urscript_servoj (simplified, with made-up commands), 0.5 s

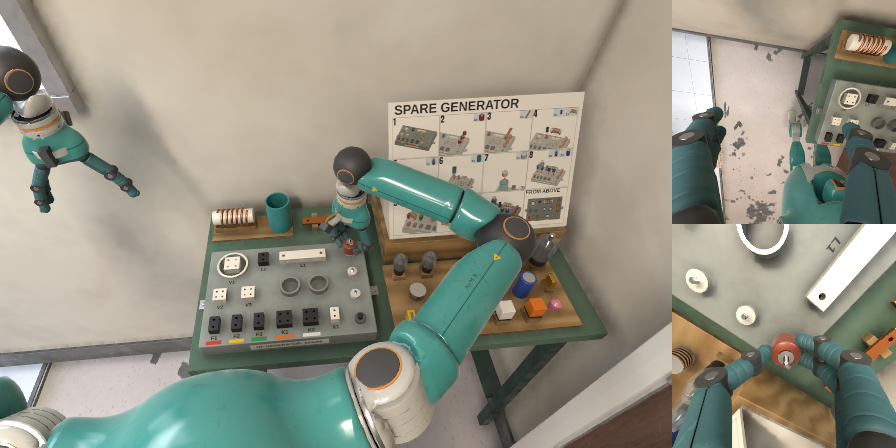R joints 98 81 -54 113 -82 98 -160, 476 -265 893, 0 0 -100, 81 58 0, 24, tips 0 -20 144, 12 20 146, -12 21 146. L joints 147 71 -84 84 -62 110 -40, 507 216 1110, 0 0 -100, 0 -100 0, 126, tips 0 75 145, 12 -74 147, -12 -74 147. Torso joints 360. Base. Camera -87 -134 1621, 65 -11 -75, -18 -98 -1
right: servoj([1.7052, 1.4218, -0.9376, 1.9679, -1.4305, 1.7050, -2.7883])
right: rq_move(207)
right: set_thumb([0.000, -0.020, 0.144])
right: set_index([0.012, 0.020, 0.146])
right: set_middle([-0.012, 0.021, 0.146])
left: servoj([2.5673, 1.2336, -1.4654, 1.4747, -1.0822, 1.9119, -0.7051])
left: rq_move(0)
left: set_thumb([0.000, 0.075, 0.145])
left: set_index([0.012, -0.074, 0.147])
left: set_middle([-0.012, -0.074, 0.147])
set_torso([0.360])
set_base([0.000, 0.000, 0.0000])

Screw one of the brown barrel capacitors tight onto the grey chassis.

right: servoj([1.7347, 1.4270, -0.9733, 1.9703, -1.4211, 1.6891, -1.7304])
right: rq_move(239)
right: set_thumb([0.000, -0.001, 0.136])
right: set_index([0.012, 0.005, 0.141])
right: set_middle([-0.012, 0.003, 0.140])
